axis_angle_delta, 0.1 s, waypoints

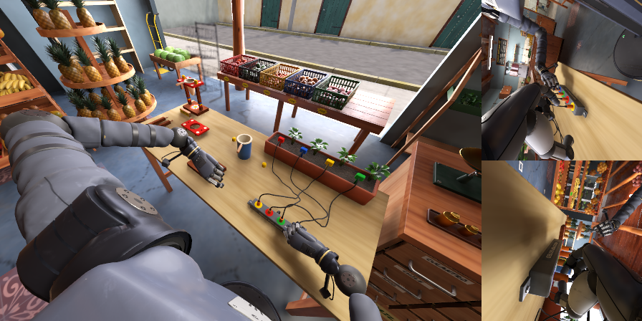R 434 28 849, 76 45 -47, -44 89 14, 2, tips 15 34 106, 18 57 108, 7 45 63, -10 43 56, -22 42 51. L 378 351 956, 45 -30 -84, 42 90 -10, 38, tips 15 -10 114, 15 -84 115, 7 -44 74, -10 -40 66, -21 -39 59. Base. Camera 113 48 1477, 55 41 -72, 60 -80 0

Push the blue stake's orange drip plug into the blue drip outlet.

right position: -0.1 0.0 -0.6; rotation: 0.39 0.92 0.05 0.8; gripper: 0.0; thumb: 0.5 1.7 -0.9; index: 0.4 -1.6 -1.1; middle: 0.0 0.0 0.0; ring: 0.1 -0.1 0.0; little: 0.1 0.0 0.0
left position: 0.1 -0.1 -0.1; rotation: -0.58 -0.60 -0.56 0.2; gripper: 3.8; thumb: -0.1 0.0 0.0; index: 0.0 0.0 0.0; middle: 0.0 0.0 0.0; little: 0.0 0.0 0.0
base: 0.0 0.0 0.0
